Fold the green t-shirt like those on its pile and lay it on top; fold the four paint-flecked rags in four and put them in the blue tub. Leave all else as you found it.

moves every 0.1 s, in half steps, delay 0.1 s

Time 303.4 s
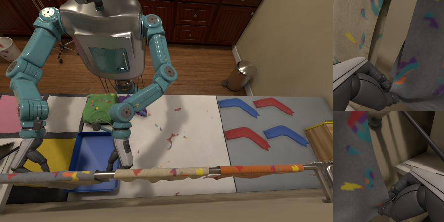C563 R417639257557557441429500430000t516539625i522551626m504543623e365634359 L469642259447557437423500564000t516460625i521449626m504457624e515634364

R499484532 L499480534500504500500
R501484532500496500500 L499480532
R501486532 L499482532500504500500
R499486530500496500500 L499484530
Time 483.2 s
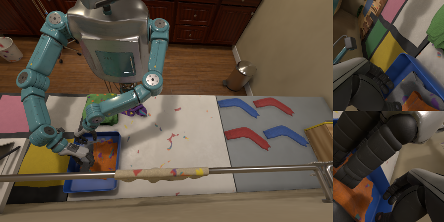C563 R425692276506588453600491497028t515525624i521568625m504568625e363648359 L424693305513595472598491518029t515475624i521431625m504432625e503637355

R512486512 L512486512
Le506490498
L500500500
hold
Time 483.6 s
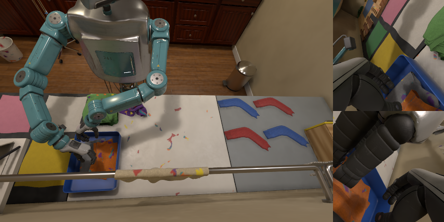C563 R426691278506588453600491497028t515525624i521568625m504568625e362648359 L425691307513595472598491518029t515475624i521431625m504432625e506635355

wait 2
Ri500501500
Rt515505500i501511501m500505502
Rt539525492i502536498m499524504
Rt550544477i504559485m500558496
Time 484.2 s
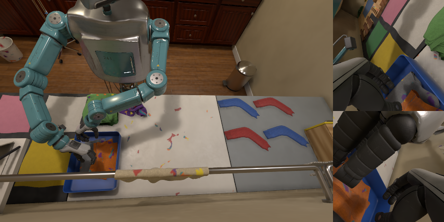C563 R426691278506588453600491497030t523527625i521574626m504571626e362648359 L425691307513595472598491518029t515475624i521431625m504432625e506635355

Rt536558461i504557475m500570482
Rt503560455i503538476m501554478
Rt490539469i502519484
Rt488518487i501505496m500510491
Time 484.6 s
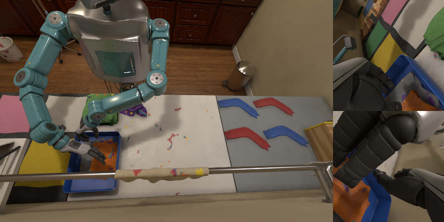C563 R426691278506588453600491497032t568594580i526637603m504644611e362648359 L425691307513595472598491518029t515475624i521431625m504432625e506635355

Rt492503501i501496504m500498502
Rt495493510i502489510m500451519
Rt489485516i502478516m501402500
Rt481480516i502476516m501403458
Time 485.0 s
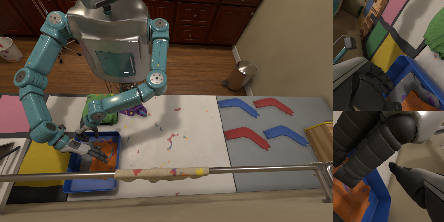C563 R426691278506588453600491497013t555599581i528633607m505620624e362648359 L425691307513595472598491518029t515475624i521431625m504432625e506635355

Rt480483512m500441442
Rt485490504i500490505
Rt493495500i500495502
Rt498497500m500500493
